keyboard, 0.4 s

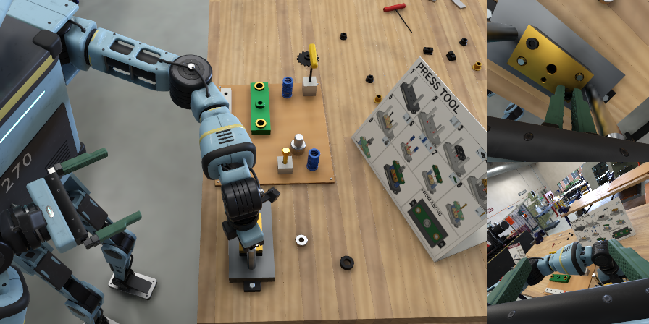R -222 647 411, 83 9 56, 50 33 -80, 110. L -23 1034 492, 1 100 0, 42 -1 -91, 11. Base. Camera 1102, -2 82 57, 100 3 0

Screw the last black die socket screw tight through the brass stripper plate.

L> d1 w1 i1 e47 x11
